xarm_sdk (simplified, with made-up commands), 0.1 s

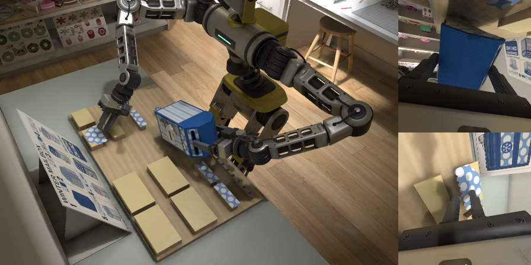R 573 -101 63, 61 0 -79, 79 0 61, 21. L 327 216 145, 24 -92 -31, 97 23 7, 100. Base. Camera 854 924 1018, -41 -59 -70, -83 56 2
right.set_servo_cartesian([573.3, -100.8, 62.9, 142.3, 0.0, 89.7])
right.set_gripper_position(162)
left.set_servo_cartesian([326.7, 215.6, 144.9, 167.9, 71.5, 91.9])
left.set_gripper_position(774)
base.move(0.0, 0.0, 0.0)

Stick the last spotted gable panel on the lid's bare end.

right.set_servo_cartesian([573.0, -100.6, 62.5, 142.3, 0.0, 89.7])
left.set_servo_cartesian([326.7, 217.1, 136.6, 166.9, 72.9, 90.8])
left.set_gripper_position(715)
